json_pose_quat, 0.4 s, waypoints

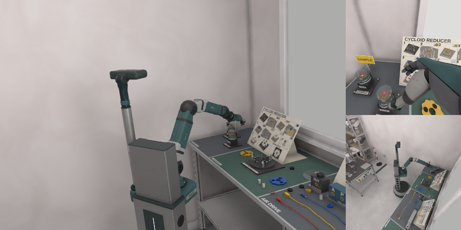R 754 -65 191, 48 42 -77, 66 -75 0, 87, tips 15 -4 124, 21 98 126, 4 98 126. Base. Camera -1178 -960 906, 77 57 -28, 57 -82 -11
{"arm": {"position": [0.754, -0.065, 0.191], "rotation": [0.119, -0.880, -0.333, -0.318], "gripper": 0.087, "thumb": [0.015, -0.004, 0.124], "index": [0.021, 0.098, 0.126], "middle": [0.004, 0.098, 0.126]}, "base": [0.000, 0.000, 0.000]}

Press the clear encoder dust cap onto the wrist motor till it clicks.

{"done": true}
